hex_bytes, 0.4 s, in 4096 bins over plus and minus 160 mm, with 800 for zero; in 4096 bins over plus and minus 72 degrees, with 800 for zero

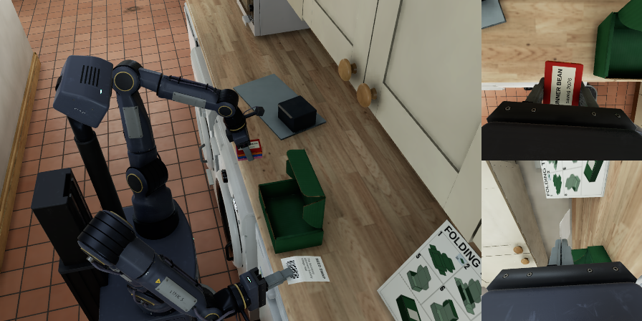R 73 979 596, 90 0 44, 0 100 0, 0. L -19 1032 1115, 28 96 4, 14 0 -99, 57. Base. Camera 1164, -3 69 72, 100 5 0

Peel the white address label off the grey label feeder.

800800800800800800FFF846CC88248077FA7D887C800800800
